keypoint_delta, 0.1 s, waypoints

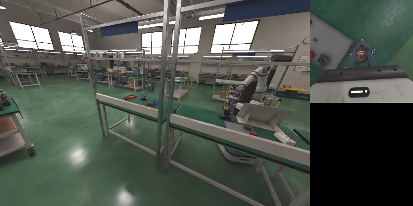R 989 493 1243, -37 92 -9, -24 0 97, 31. Base. Camera 1492, 1 37 93, 100 -3 0

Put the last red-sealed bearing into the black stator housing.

R500504502493501531508501471 B501500500
